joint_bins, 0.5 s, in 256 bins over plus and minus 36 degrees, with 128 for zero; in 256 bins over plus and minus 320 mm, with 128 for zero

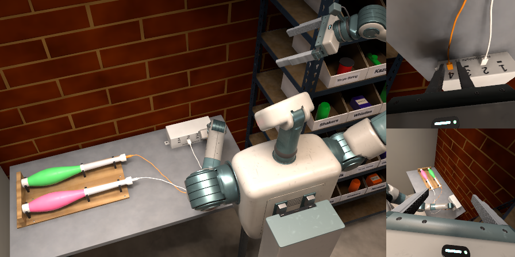R joints 14 132 55 122 -32 53 11, 316 -111 869, 58 59 -56, 77 -62 16, 128. L joints 28 -9 -25 73 -11 -71 28, 738 1 51, 56 -1 -83, 1 100 0, 36. Torso joints 924. Base. Camera -588 459 1600, 66 -19 -73, -30 -95 -2

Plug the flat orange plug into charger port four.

128 128 128 128 128 128 128 255 110 132 125 190 126 85 120 71 128 128 128 128
